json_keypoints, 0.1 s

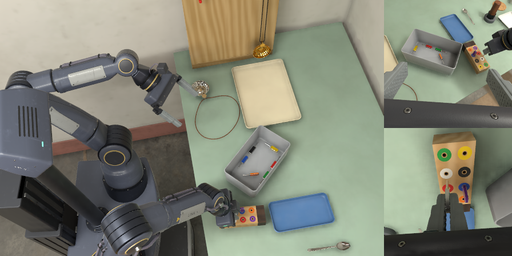R 441 -21 882, 33 2 -94, -4 100 1, 5. L 312 250 1137, 69 -37 -62, -44 -90 5, 110. Camera 414 -386 2193, -7 47 -88, 100 -3 -9
{"right": {"points": [401.2, -23.2, 995.3, 441.6, -33.5, 882.0, 440.6, -8.6, 882.2]}, "left": {"points": [229.0, 294.5, 1210.9, 283.9, 191.3, 1140.3, 340.8, 308.0, 1133.7]}}

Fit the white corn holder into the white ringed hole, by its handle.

{"right": {"points": [398.1, -23.3, 988.7, 438.1, -31.3, 875.4, 437.3, -11.4, 875.5]}, "left": {"points": [228.8, 294.4, 1210.8, 283.7, 191.4, 1140.2, 340.5, 308.1, 1133.7]}}
